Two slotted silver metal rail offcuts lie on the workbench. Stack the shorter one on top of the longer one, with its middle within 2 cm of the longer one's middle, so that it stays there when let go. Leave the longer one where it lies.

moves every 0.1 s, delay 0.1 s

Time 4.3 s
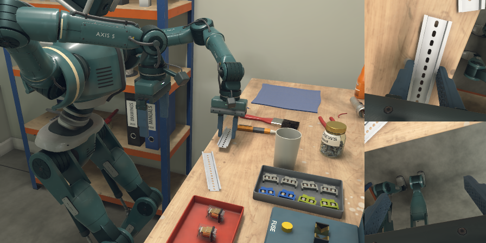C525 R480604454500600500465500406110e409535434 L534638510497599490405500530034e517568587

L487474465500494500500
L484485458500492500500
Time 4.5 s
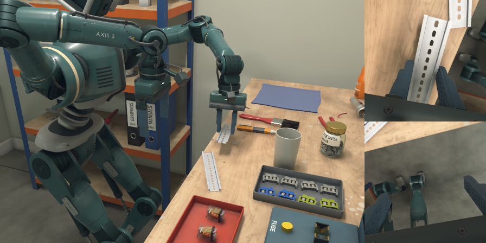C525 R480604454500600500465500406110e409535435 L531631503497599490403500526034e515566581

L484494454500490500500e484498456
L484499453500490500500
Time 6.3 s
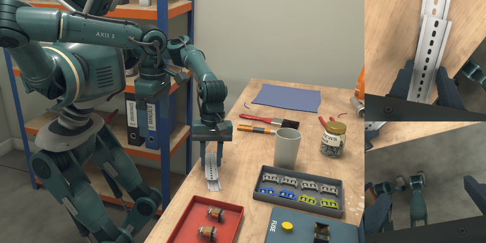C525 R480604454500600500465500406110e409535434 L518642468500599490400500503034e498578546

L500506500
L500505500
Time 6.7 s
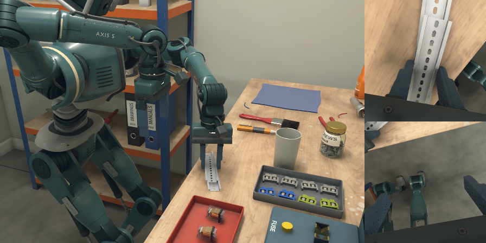C525 R480604454500600500465500406110e409535434 L518643468500599490400500503034e498579546

hold
hold
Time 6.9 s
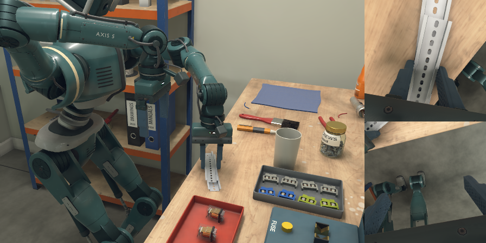C525 R480604454500600500465500406110e409535434 L518643468500599490400500503034e498579546

hold
hold
L500500500500500500526
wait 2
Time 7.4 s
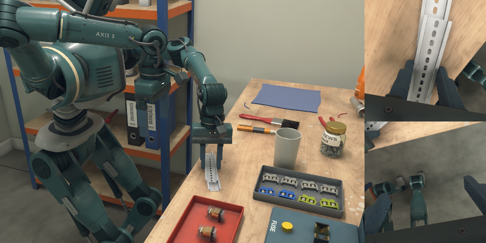C525 R480604454500600500465500406110e409535434 L518643468500599490400500503035e498579546

hold
hold
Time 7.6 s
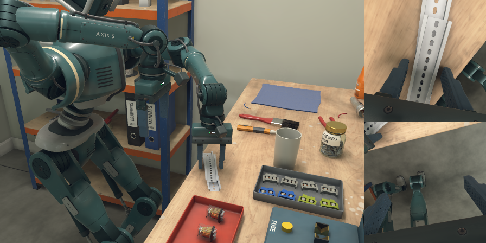C525 R480604454500600500465500406110e409535434 L518643468500599490400500503058e498579546

hold
hold
L500492500
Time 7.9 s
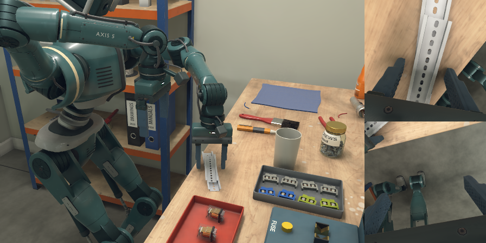C525 R480604454500600500465500406110e409535434 L518643468500599490400500503060e498579546

L500482500
L499470502
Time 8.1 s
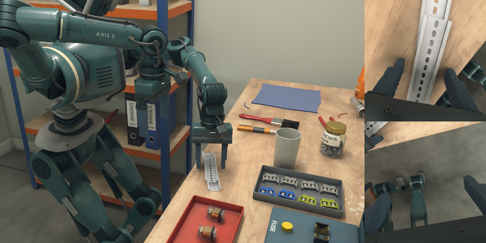C525 R480604454500600500465500406110e409535434 L518641468500599490400500503060e498577546

L496461505
L494460509
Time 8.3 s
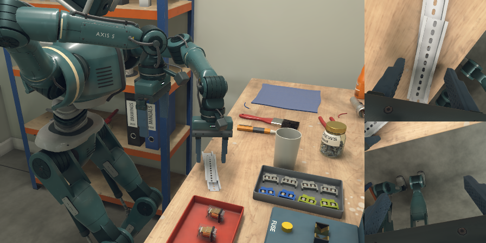C525 R480604454500600500465500406110e409535434 L518636469500599490400500503060e498575547

L492465513
L493473513
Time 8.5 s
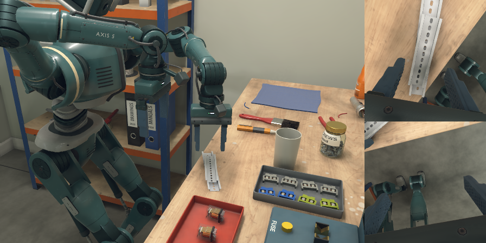C525 R480604454500600500465500406110e409535434 L516626471500599489400501503060e500566552

L494480510
L496489505
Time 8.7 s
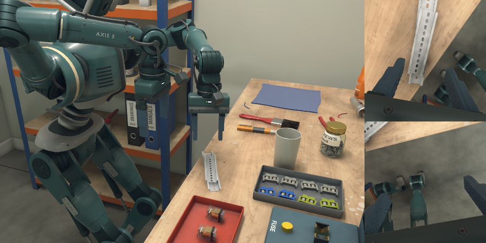C525 R480604454500600500465500406110e409535434 L515621474500599489400501503060e501564553

hold
L500500500
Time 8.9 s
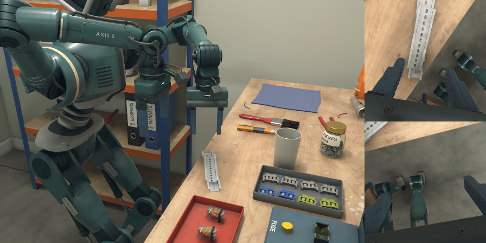C525 R480604454500600500465500406110e409535434 L514618475500599490400501503060e501562555

hold
hold
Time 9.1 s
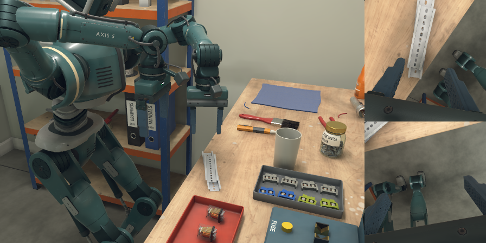C525 R480604454500600500465500406110e409535434 L514618475500599490400500503060e501562555

hold
hold
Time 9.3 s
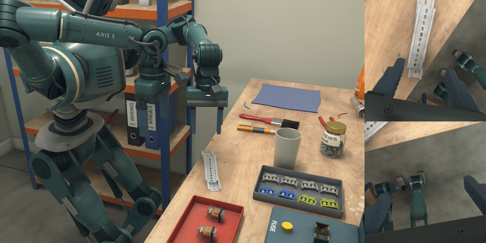C525 R480604454500600500465500406110e409535434 L514618475500599490400500503060e501562555

hold
hold
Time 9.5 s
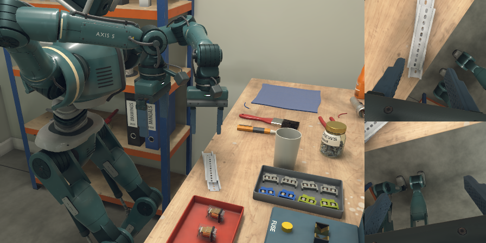C525 R480604454500600500465500406110e409535434 L514618475500599490400500503060e501562555

hold
hold
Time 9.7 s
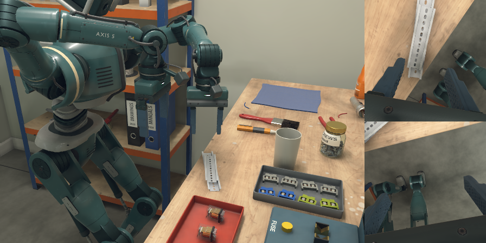C525 R480604454500600500465500406110e409535434 L514618475500599490400500503060e501562555

done
